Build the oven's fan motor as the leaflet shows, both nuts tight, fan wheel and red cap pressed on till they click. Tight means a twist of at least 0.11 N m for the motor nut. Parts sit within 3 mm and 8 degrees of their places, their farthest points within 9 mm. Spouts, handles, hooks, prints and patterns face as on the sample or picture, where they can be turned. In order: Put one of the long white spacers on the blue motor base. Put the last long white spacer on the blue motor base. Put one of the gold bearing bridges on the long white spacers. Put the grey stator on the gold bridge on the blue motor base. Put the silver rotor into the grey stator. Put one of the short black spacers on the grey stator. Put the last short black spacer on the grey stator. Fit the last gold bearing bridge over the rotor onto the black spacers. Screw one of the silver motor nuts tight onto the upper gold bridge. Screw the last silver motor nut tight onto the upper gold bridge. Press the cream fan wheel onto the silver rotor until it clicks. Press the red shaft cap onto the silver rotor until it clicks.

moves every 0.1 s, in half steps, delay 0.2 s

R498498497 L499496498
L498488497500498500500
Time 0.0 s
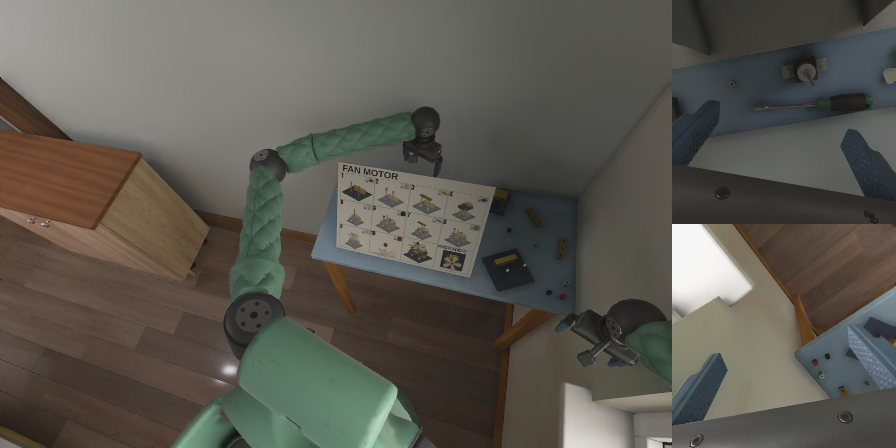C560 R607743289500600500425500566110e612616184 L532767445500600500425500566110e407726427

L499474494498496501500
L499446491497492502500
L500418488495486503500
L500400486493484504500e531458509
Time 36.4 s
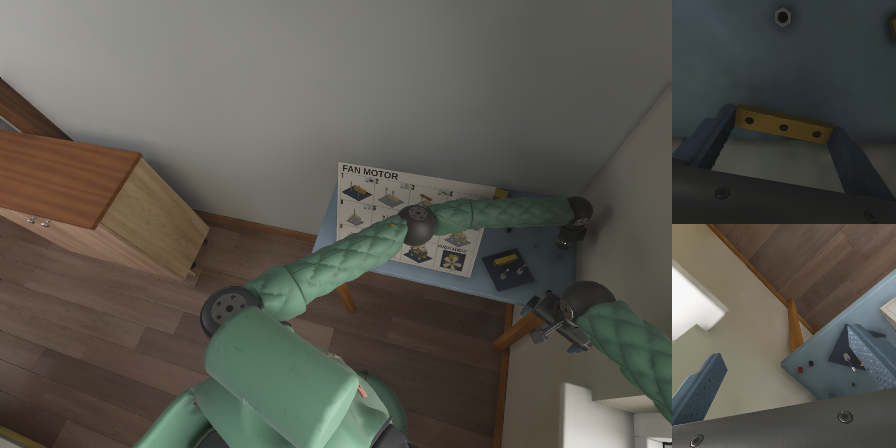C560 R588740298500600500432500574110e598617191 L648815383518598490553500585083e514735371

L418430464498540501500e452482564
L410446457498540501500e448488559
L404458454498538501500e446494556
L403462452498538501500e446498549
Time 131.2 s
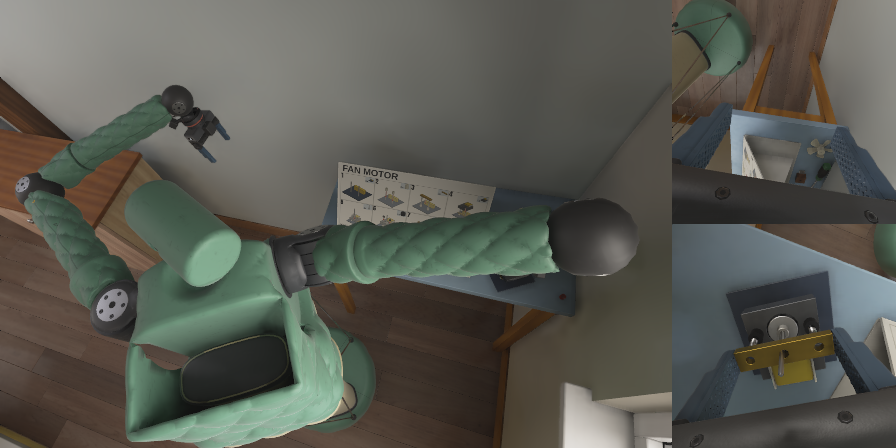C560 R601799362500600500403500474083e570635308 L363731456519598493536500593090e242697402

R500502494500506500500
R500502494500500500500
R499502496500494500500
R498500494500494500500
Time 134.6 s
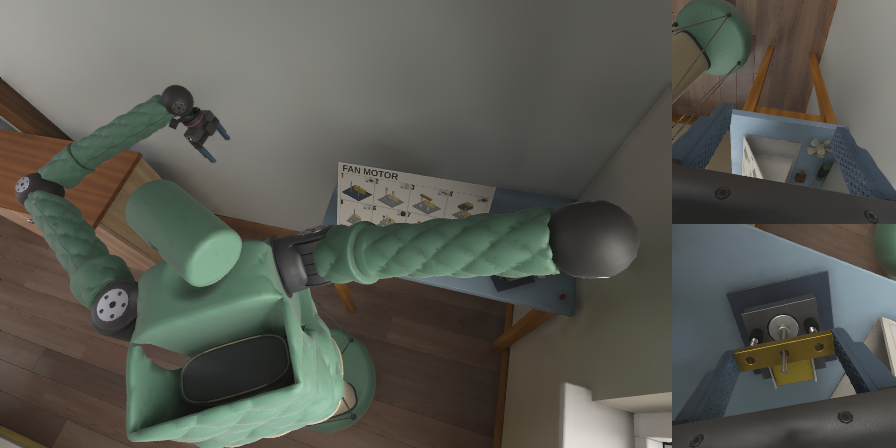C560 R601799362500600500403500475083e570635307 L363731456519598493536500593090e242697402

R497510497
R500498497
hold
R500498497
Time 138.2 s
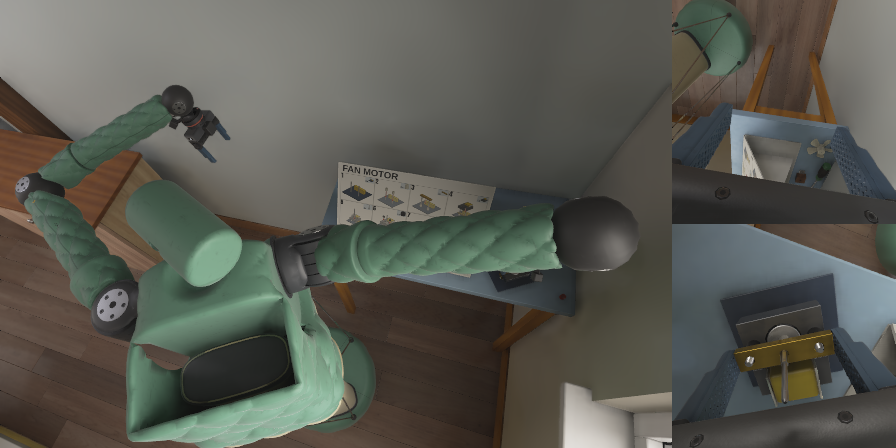C560 R602806362500600500403500476083e573638311 L363731456519598493536500593090e242697402

hold
hold
hold
hold
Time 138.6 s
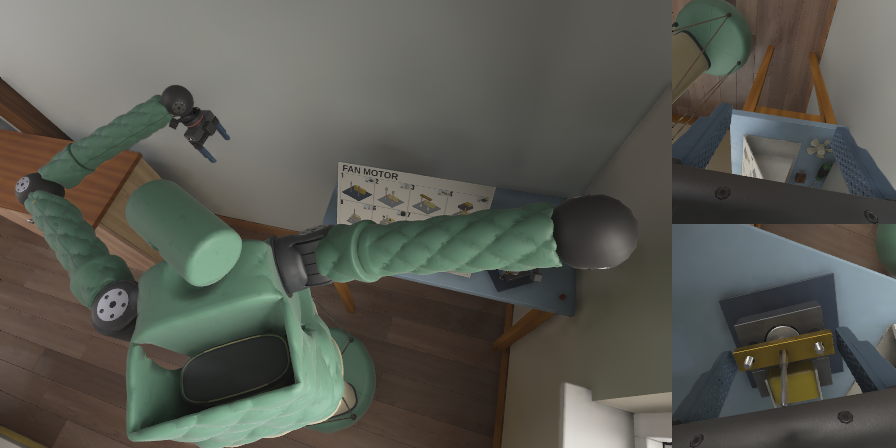C560 R601806362500600500403499476090e574639311 L363731456519598493536500593090e242697402

hold
R499482498
R499462498
R497434497
R497414497
R502412499
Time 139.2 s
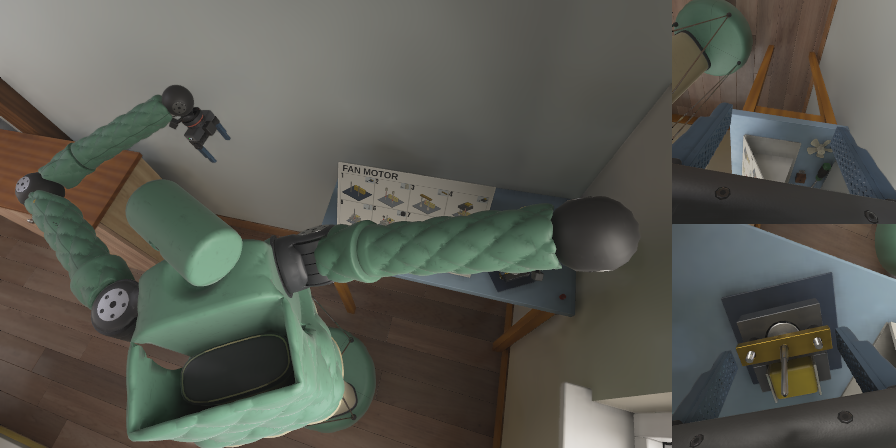C560 R602803362500600500403500476090e572637309 L363731456519598493536500593090e242697402

R507430505500502500460
R521464519500504500460
R535500536500506500460
R553534550500508500460e545544554
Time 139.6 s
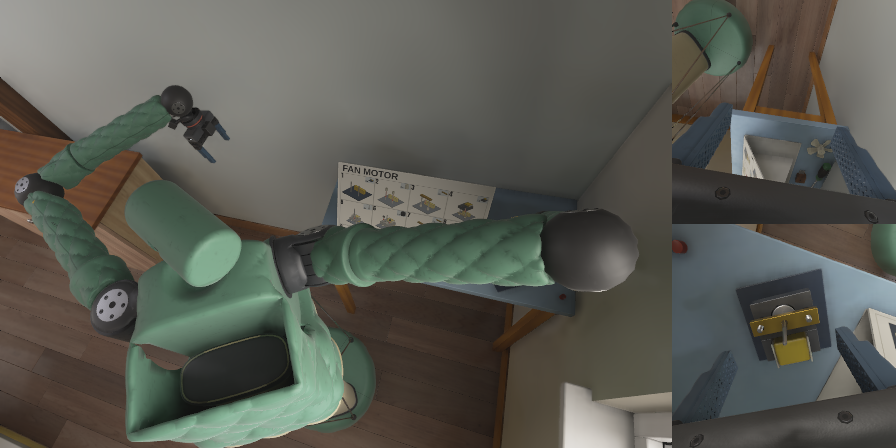C560 R602787362500600500403500476090e564629300 L363731456519598493536500593090e242697402

R563552559502510499469e554558567
R567558564502512499500e557568570
R564556564502512499500e552572568
R560552559502510499500
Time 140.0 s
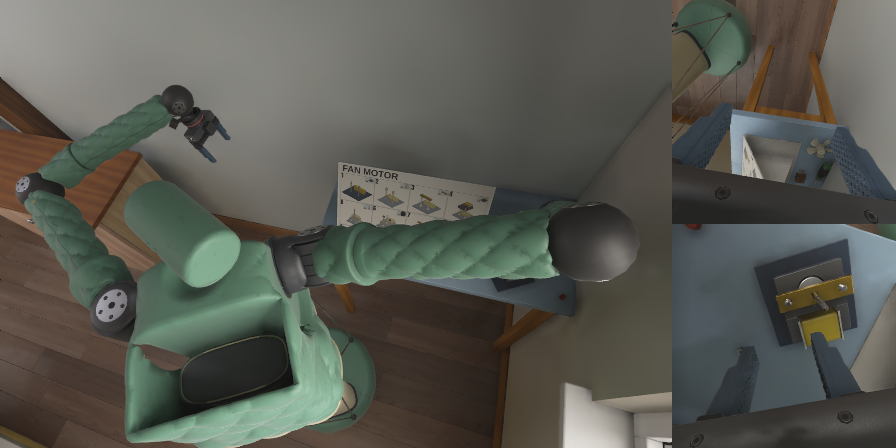C560 R612792373500600500402500482037e571636308 L363731456519598493536500593090e242697402

R555552553500510497500
R542556540500510497500
R525556523
R511544509500504500500
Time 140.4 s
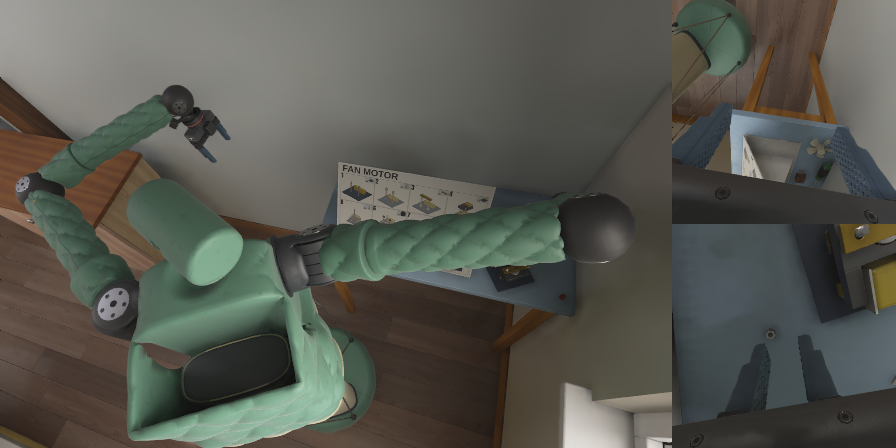C560 R626804386500600500401500490027e581650319 L363731456519598493536500593090e241697401

R503528500
R499510496
R496500495502500499500
hold
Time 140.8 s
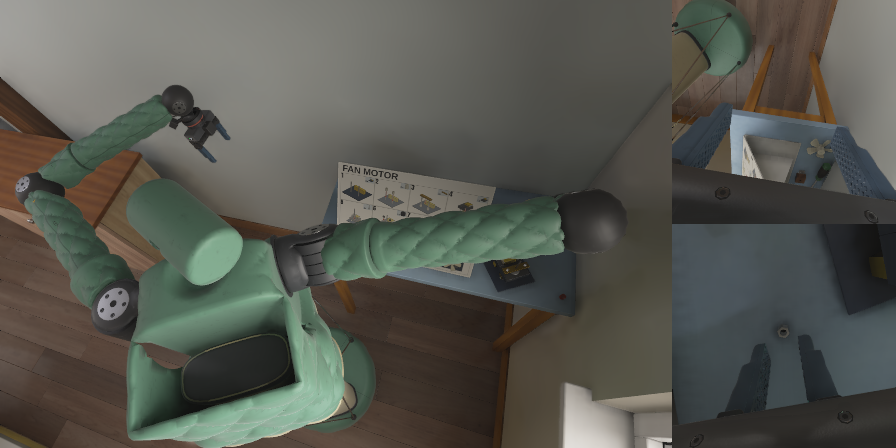C560 R629814389500600499400500493027e585659326 L363732456519598493536500593090e241697402

hold
R499508498500498500500
R502520499500496500500
R502530499500496500500
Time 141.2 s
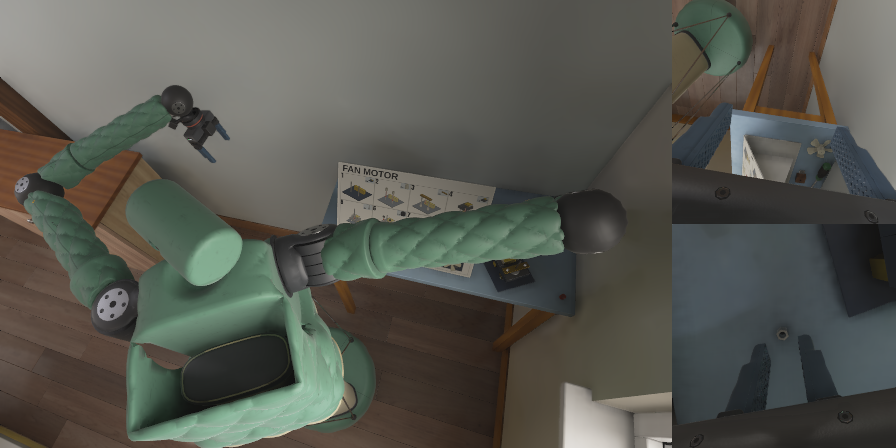C560 R629815389500600500400500493027e585659326 L363731456519598493536500593090e241697401

R502532496500494500500
R499526496
R498514494
R497504497
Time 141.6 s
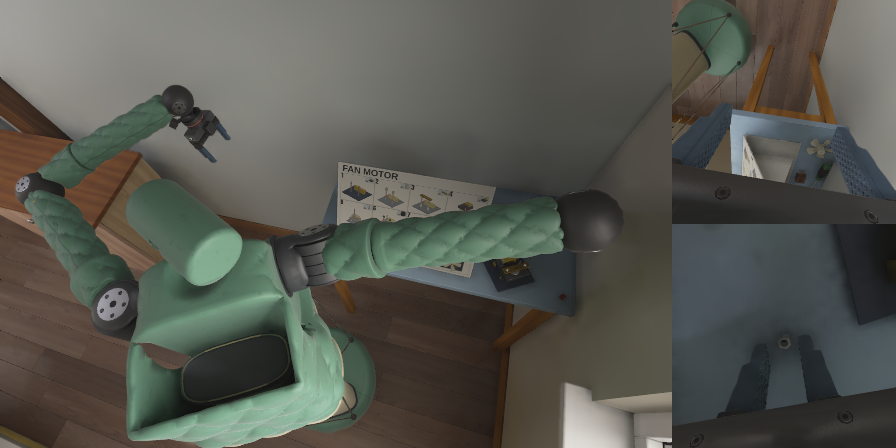C560 R630821389500600500400500490027e586663328 L363732456519598493536500593090e242697402

R497498497
hold
R499496498502500499481
hold
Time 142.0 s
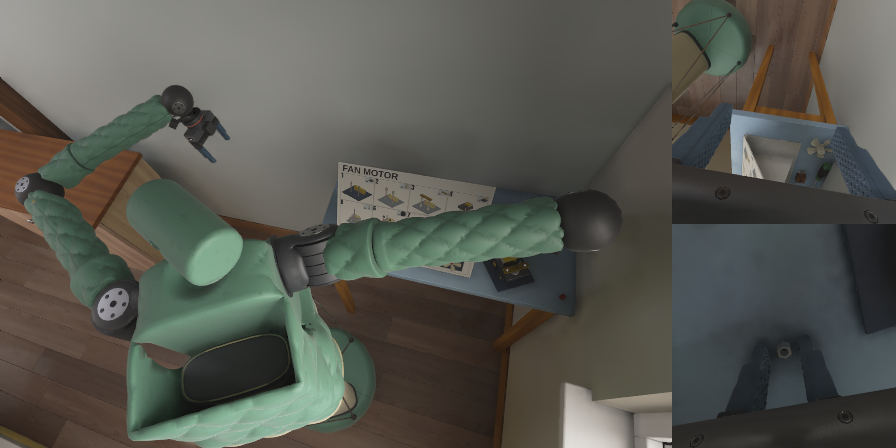C560 R629823389500600500401500489027e587665329 L363731456519598493536500593090e241697401

R500496497500500500500
R499496496
hold
hold
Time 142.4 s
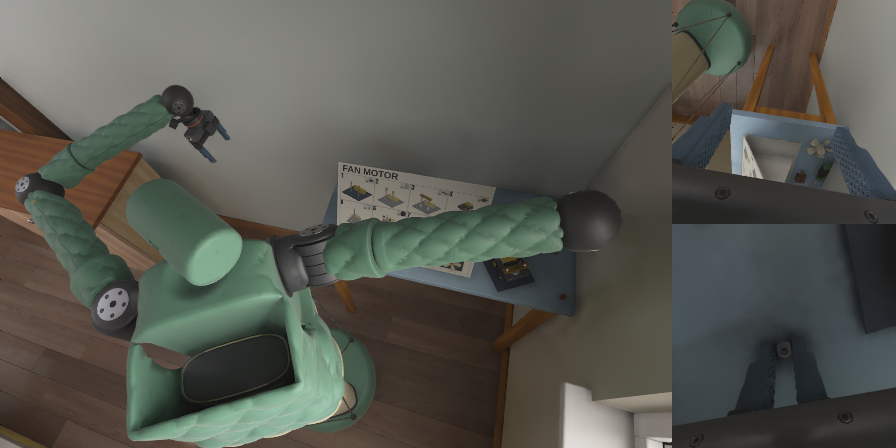C560 R629823389500600500401500489010e587665329 L363731456519598493536500593090e241697402

hold
hold
R499482498
R496464495500502500500
R486440480500504500500
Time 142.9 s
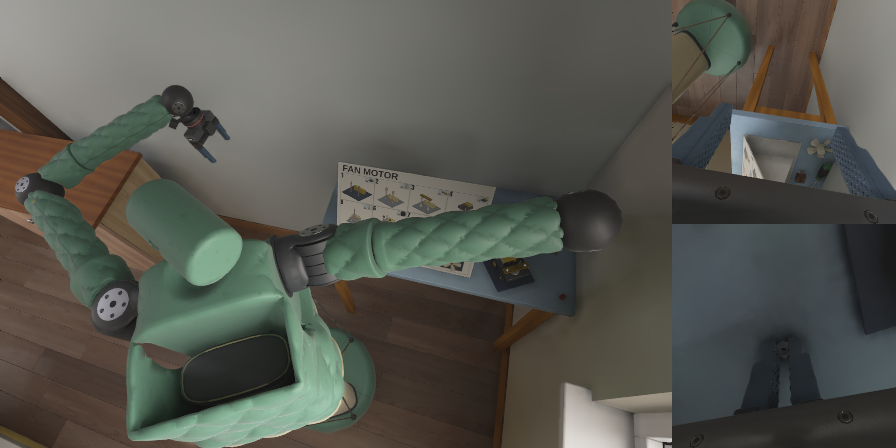C560 R629823389500600500401500489010e587664329 L363731456519598493536500593090e241697402

R471426462500506500500
R456420445500508500500
R444428434500508500500e465428462
R442434431500506500500e463432466
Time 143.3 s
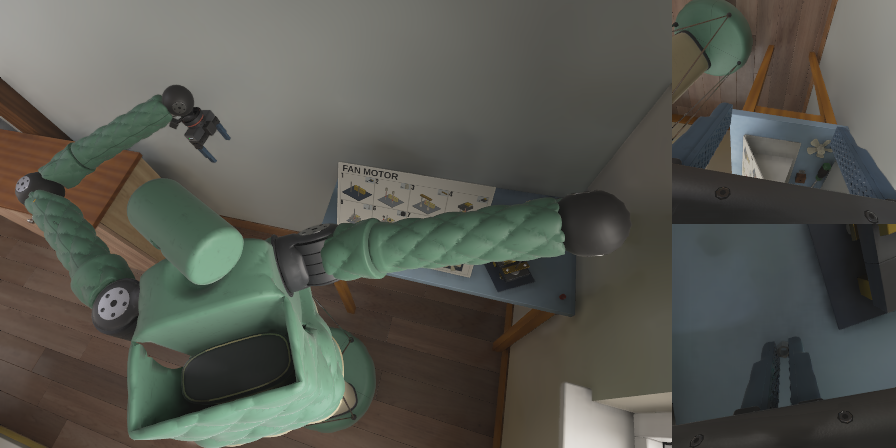C560 R626811384501600500400501493010e583656323 L363731456519598493536500593090e241697401

R445438434501506502500e461436463
R453446441501506502500e465446464
R462462451500506500500e472462474
R472484464e487482490
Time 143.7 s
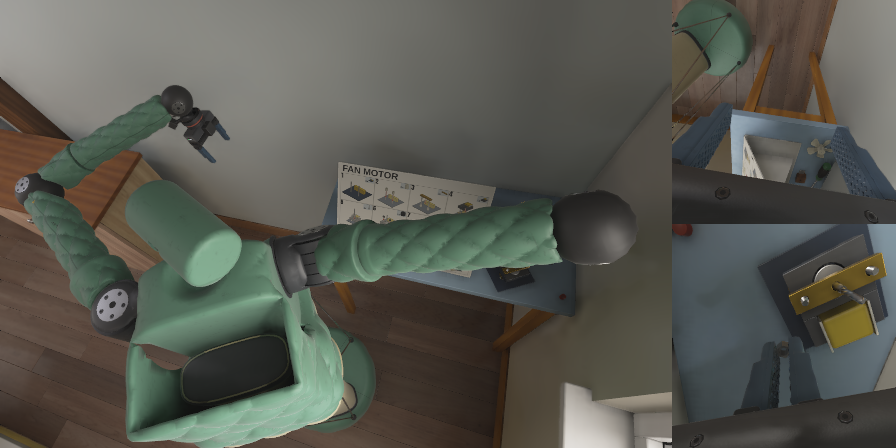C560 R614797371501600500400501498010e574639313 L363731456519598493536500593090e241697402

R481508477500502503500e502500506
R490518488500502503500e511512517
R496520495500496500500e513516512
R499510496500460500500e511524488
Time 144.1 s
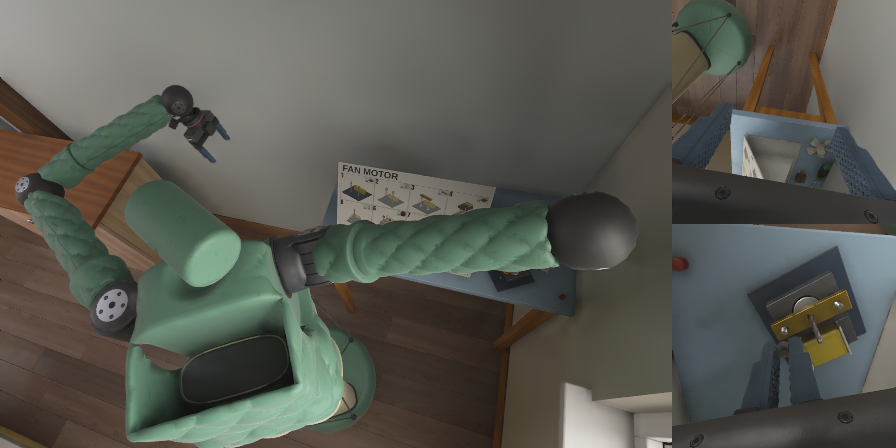C560 R609796364500600500400500500010e570633309 L363731456519598493536500593090e242697402

R497500497500422500500
R498496494500402500500
R498496494500402500500
R497496497500402500500
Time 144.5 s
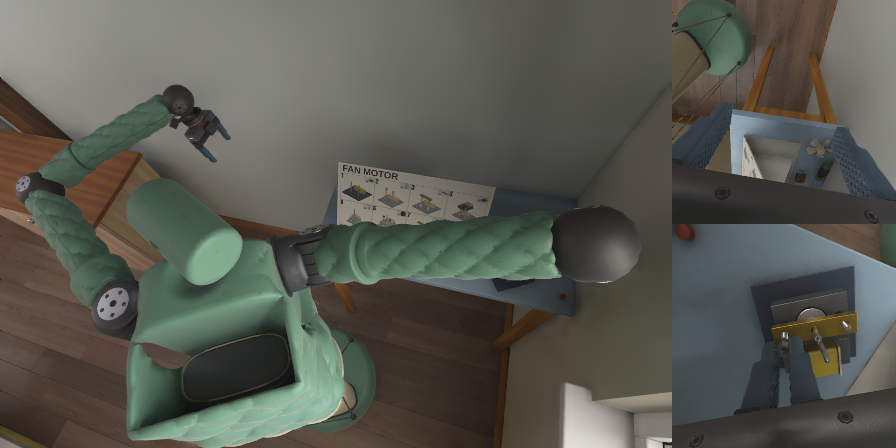C560 R609798364500600500407500464010e571637305 L363732456519598493536500593090e242697402

R498498501500400500500
R500498500500398500500
R500498500500398500500
R499496498502398499500
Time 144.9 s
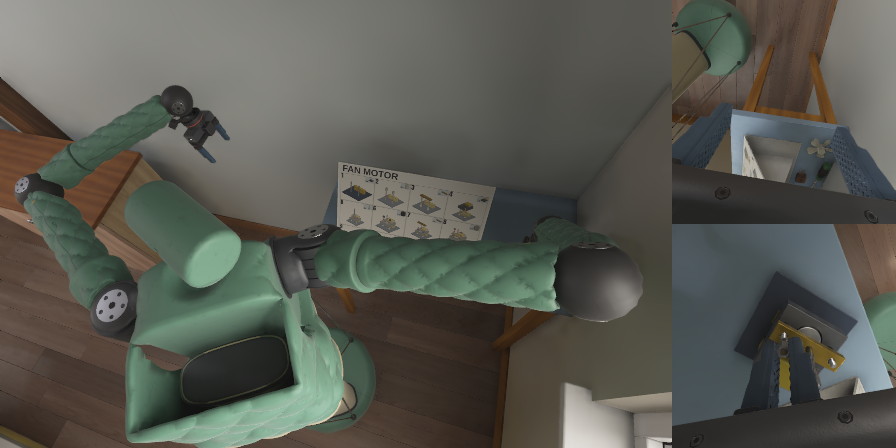C560 R609798364500600500454500411010e572644294 L363731456519598493536500593090e242697402

R497496497500406500500
R498496494500442500500
R499496496500476500500
hold
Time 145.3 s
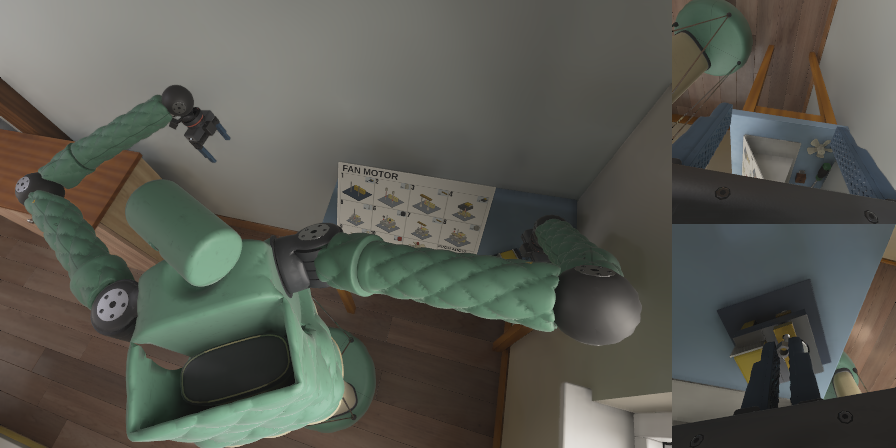C560 R609798364500600500521500402010e571650287 L363731456519598493536500593090e242697402

R499498498
hold
hold
R497498497
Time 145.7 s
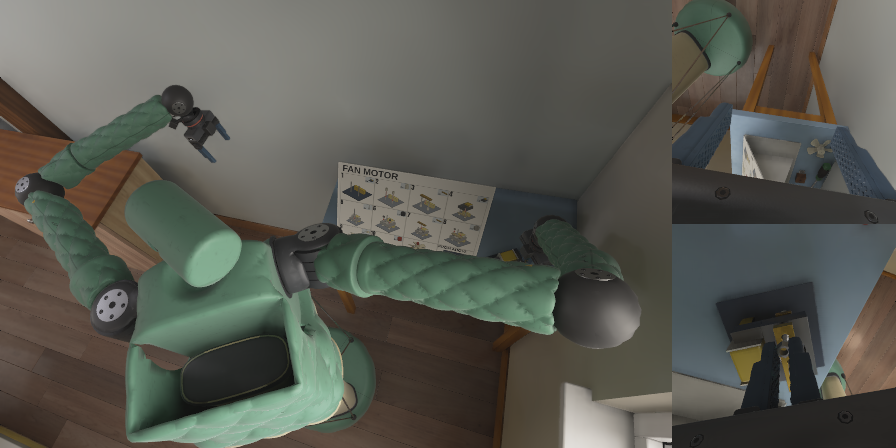C560 R609798364500600500525500403010e571651286 L363731456519598493536500593090e242697402

R496500495
R498504494
R498506494
R497506497
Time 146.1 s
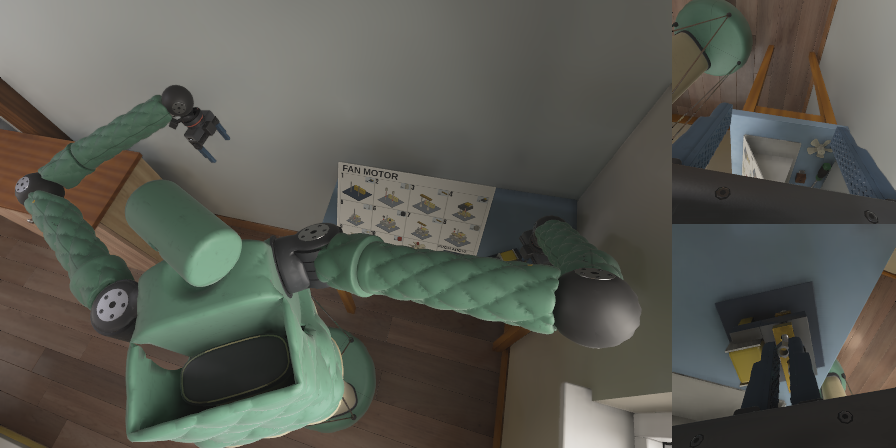C560 R609799364500600500525500403010e571651286 L363731456519598493536500593090e242697402

R499506498
R499506498
R497508497
R497506497
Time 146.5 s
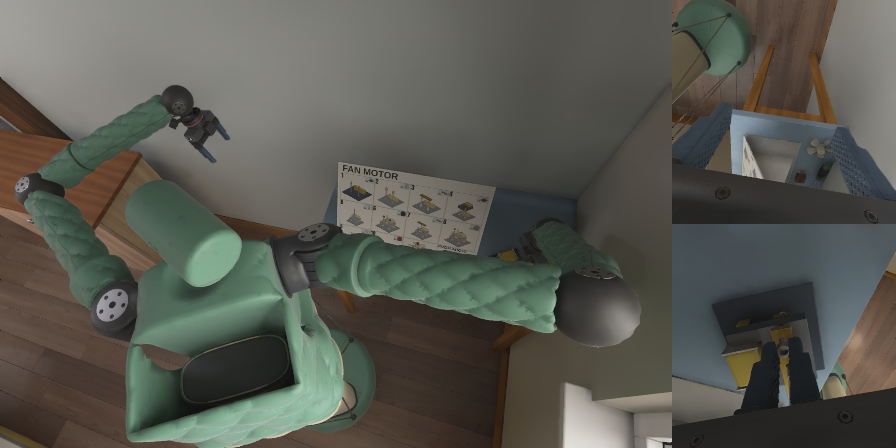C560 R609801364500600500525500403010e572652287 L363731456519598493536500593090e242697402

R499504496
R499502496
R497496497
hold
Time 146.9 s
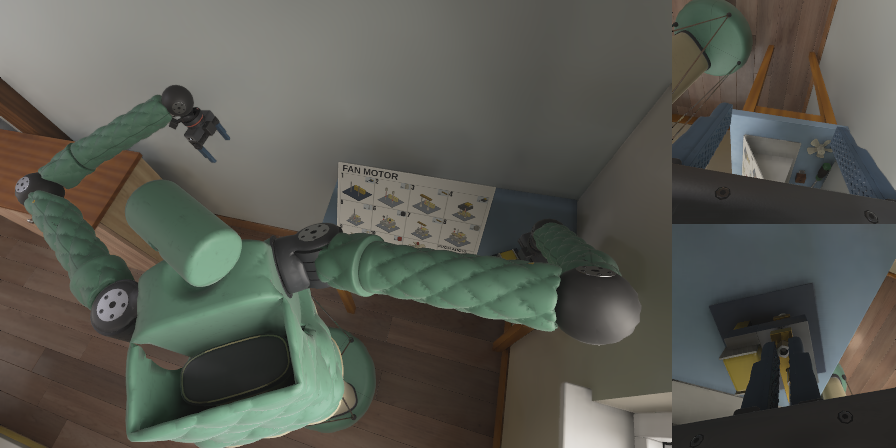C560 R608802364500600500525500403010e573653287 L363731456519598493536500593090e242697402

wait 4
R499496496500508500497
R500498497500546500500
R500500497502584499497
R500500497502604499497
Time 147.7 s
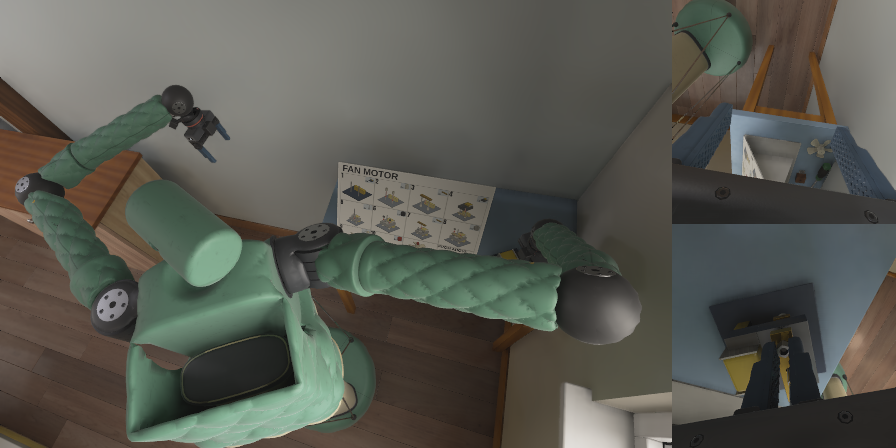C560 R608802364500600500523500403010e573652288 L363731456519598493536500593090e242697402

R499502496500610500497
R499502496500612500497
R499502496500612500497
R499502496500612500497
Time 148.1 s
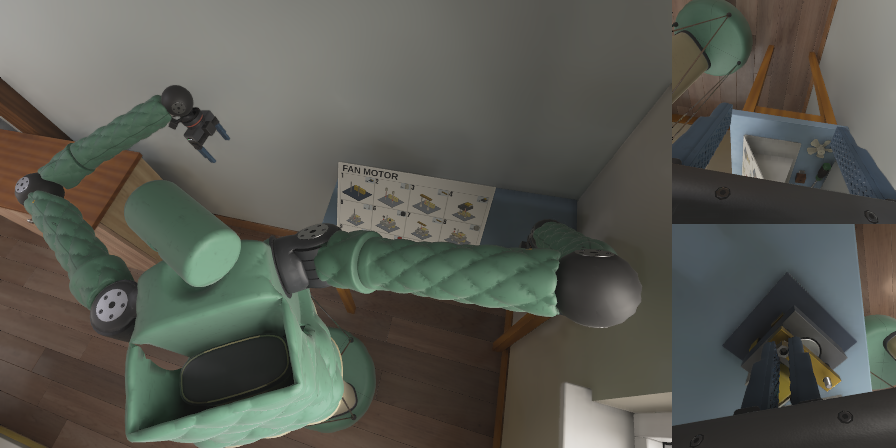C560 R608803364501600501456501410010e573648294 L363732456519598493536500593090e242697402

R499502496498612501497
R498502494498612501497
R498502494500612500500
R498502494500612500500
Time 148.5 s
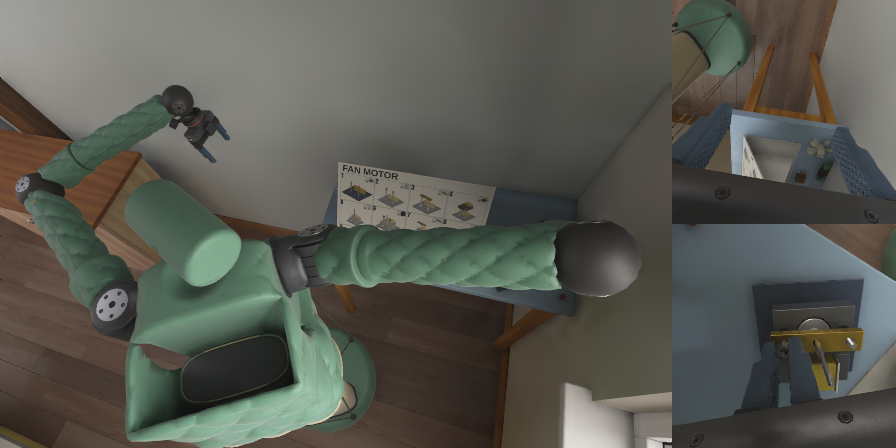C560 R609803364501600501405501469010e573642304 L363732456519598493536500593090e242697402

R498502494500612500500e503476587
R496502495498612501500
R496502495498610501497
R496502495500612500497e500486587
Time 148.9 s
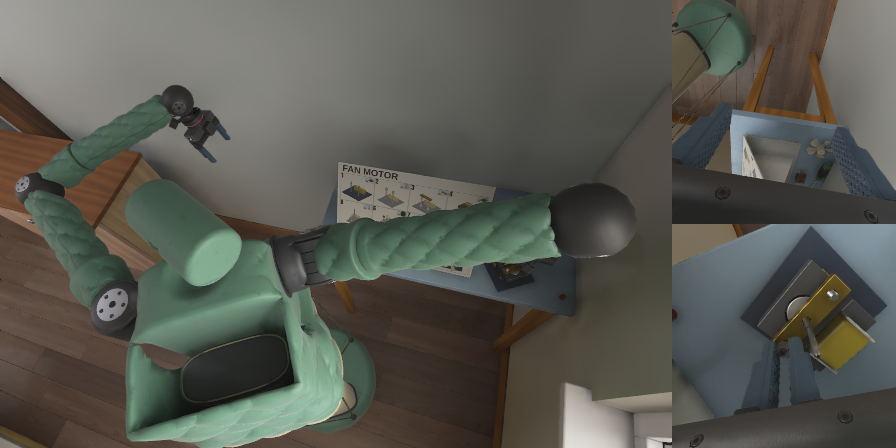C560 R609803364501600501413500548010e573635317 L363731456519598493536500593090e242697402

R496502495500610500500
R496502495500612500500
R496502495500612500500
R496502495501606502497
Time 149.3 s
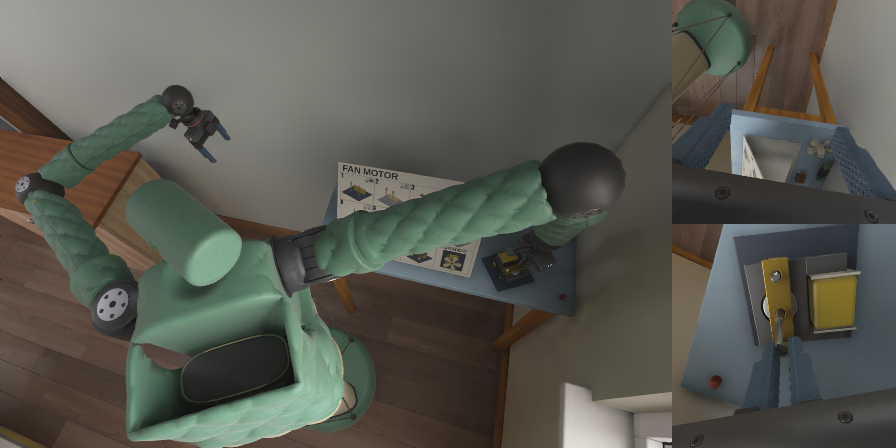C560 R609803364501600500473500596010e572631332 L363731456519598493536500593090e242697402

R496502495501606502497
R495502497500606500500e503506534
R495502497500606500500e504508523
R496502498501606502500e506510513
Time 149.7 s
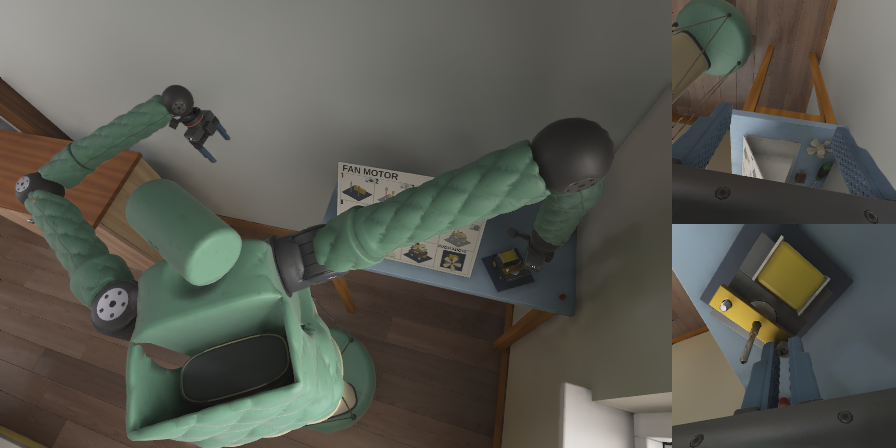C560 R609803364501600501550499587010e571629342 L363732456519598493536500593090e242697402

R496502498501606502500e505510512
R496502498501606502500e505510512
R496502498500604500500e504508517
R496502498500578500500
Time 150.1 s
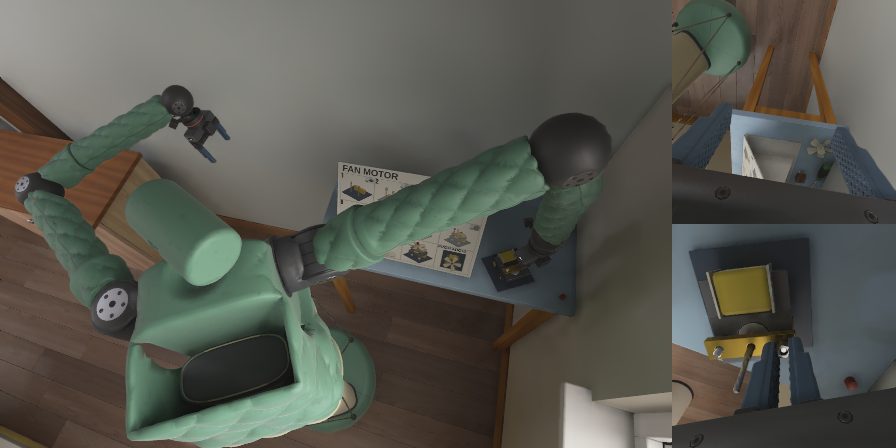C560 R609803364501600500596499527010e571629343 L363731456519598493536500593090e242697402

R496498498500538500510
R497498497501510502504
hold
hold
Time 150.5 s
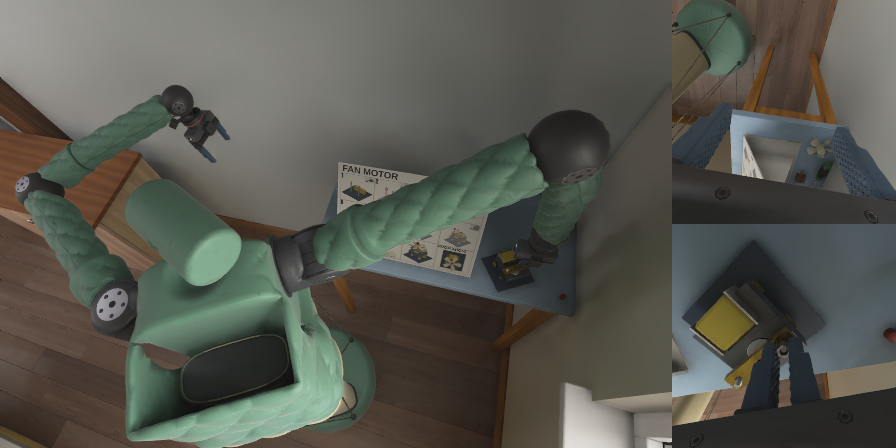C560 R609803364501600500596499473010e571629345 L363731456519598493536500593090e242697402

hold
R499502498e505510509
R499510498e509516508
R499510498e509516508
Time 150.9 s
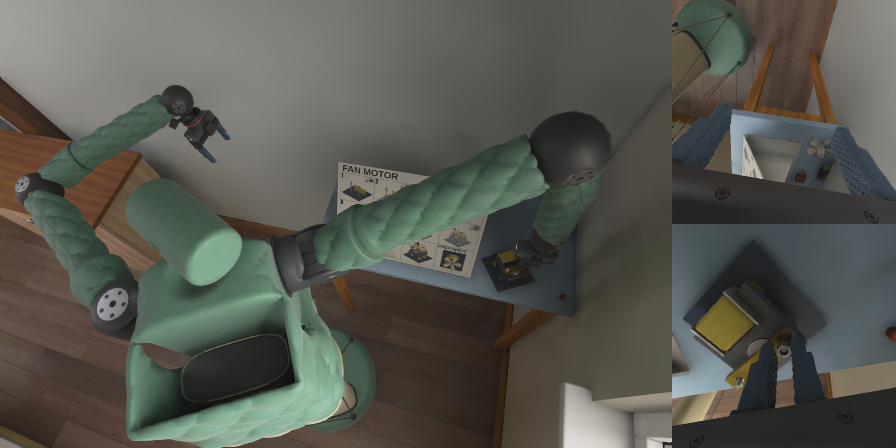C560 R609803363500600500596500473014e571629344 L363731456519598493536500593090e241697402

R499504498e506510510
Re503508510
hold
hold
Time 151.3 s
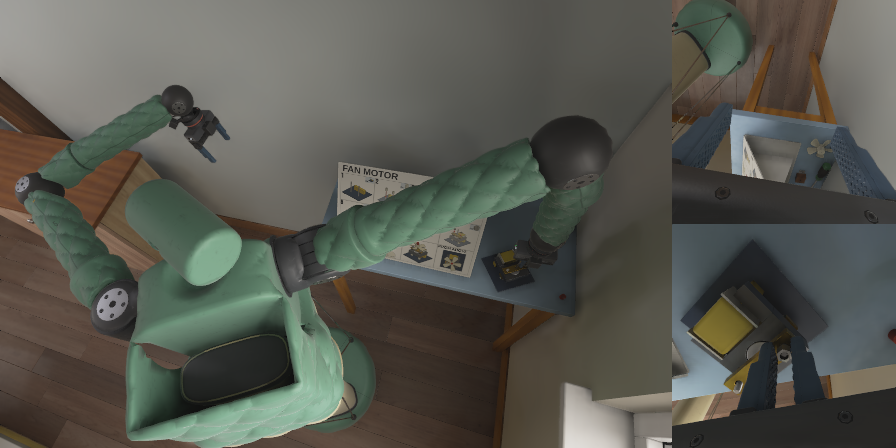C560 R609804364500600500596500473014e572630343 L363731456519598493536500593090e242697402

R499496498
R499488498e498496501
R497486497500474500500e500498479
R499488496500436500500e505504462
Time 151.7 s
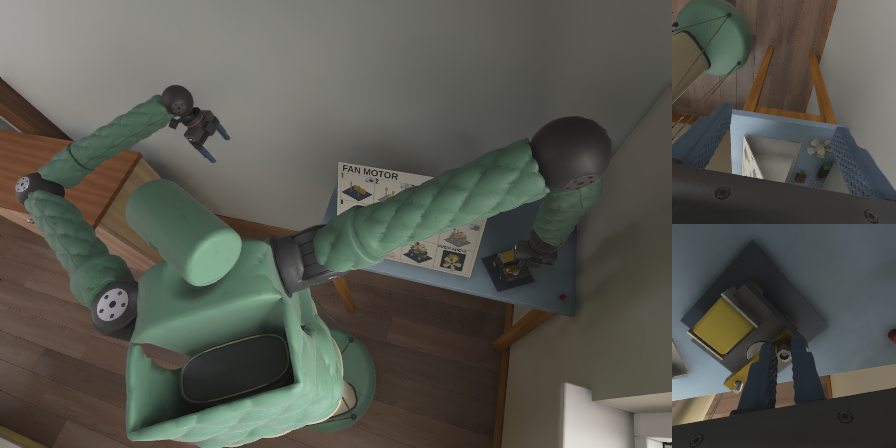C560 R609804364500600500596500473014e572630343 L363731456519598493536500593090e242697402

R499494496500408500500e508512454
R499494496502394499500
R497496497500390500500
R499498498500394500500e509520458
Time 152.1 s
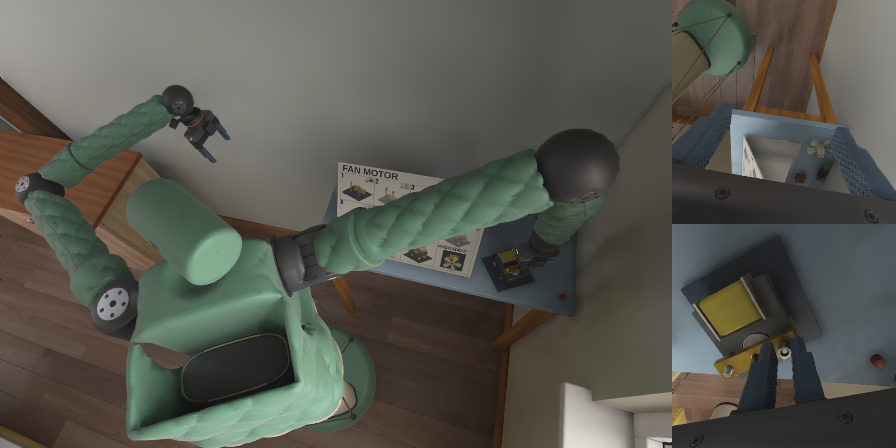C560 R609803364500600500599500511014e572630334 L363731456519598493536500593090e241697402

R499498498500396500500
R499496498500396500500
R499496498500392500500
R497498497500392500500
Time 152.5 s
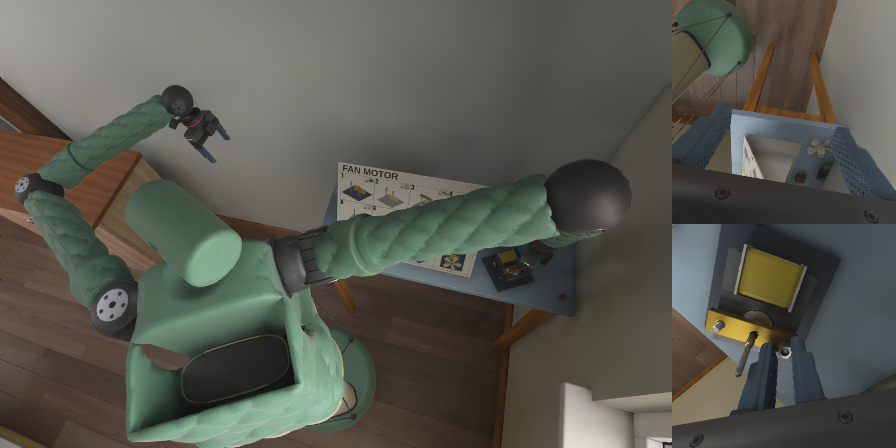C560 R609803363500600500562500578014e573634322 L363731456519598493536500593090e242697402

R497498497500392500500
R499496498500390500500
R500496497500390500500
R499498498500390500500
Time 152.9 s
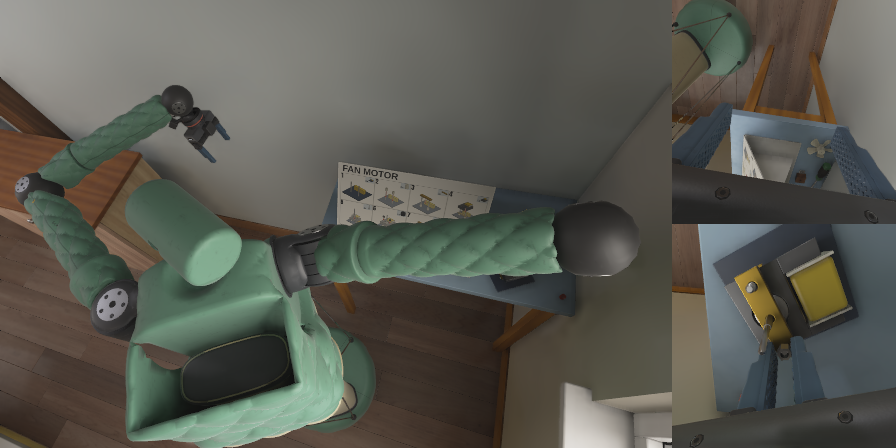C560 R608803364500600500488500599014e573640307 L363731456519598493536500593090e242697402

R499498498500388500500
R499496498500390500500
R497496497500390500500
R497496497500388500500
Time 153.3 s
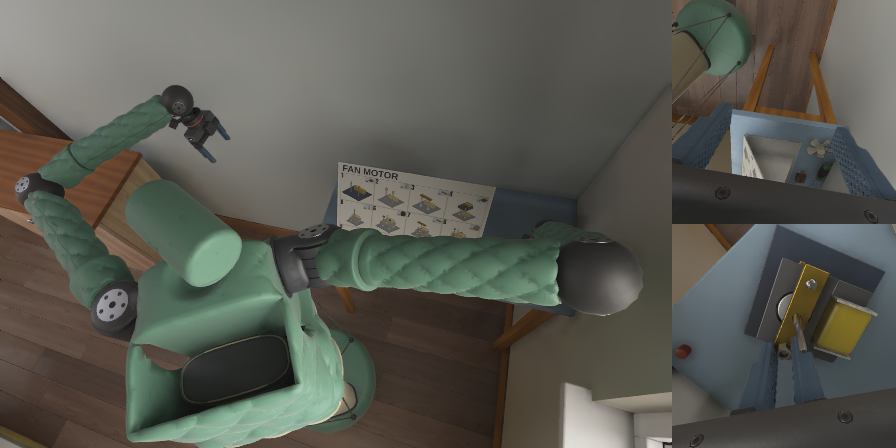C560 R609803364500600500420500560014e573647296 L363731456519598493536500593090e242697402

R497498497500390500500
R500498497500388500500
R500498497500390500500
R497496497502388499500
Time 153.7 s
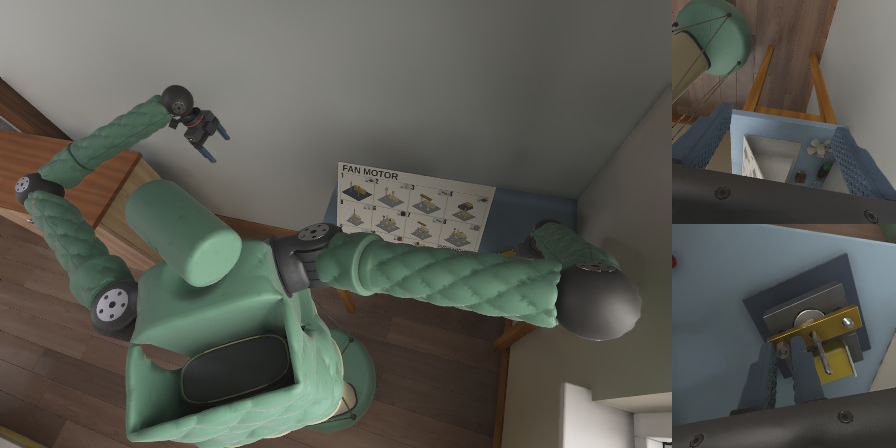C560 R608803364500600500401500484014e573652288 L363731456519598493536500593090e242697402

R497496497502390499500e501526483
R497496497500392500500
R499498498500390500500e503526485
R499496498500388500500
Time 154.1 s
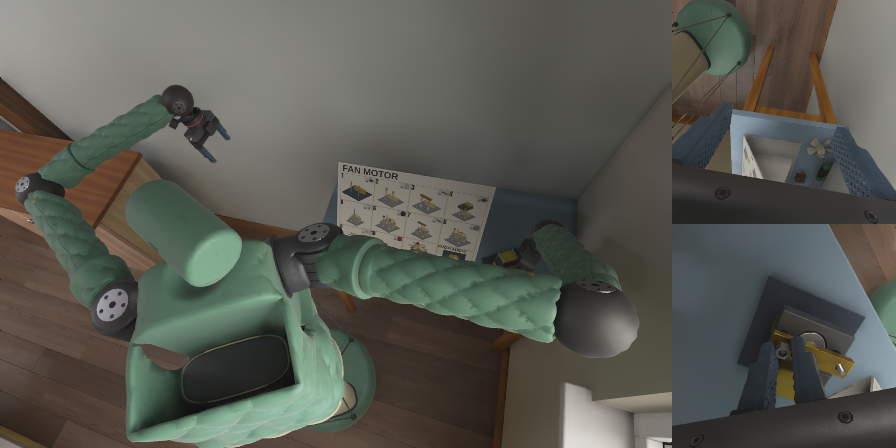C560 R609803363500600500443501418014e572657283 L363731456519598493536500593090e242697402

R499496498500402500500
R499496498500442500500
hold
hold
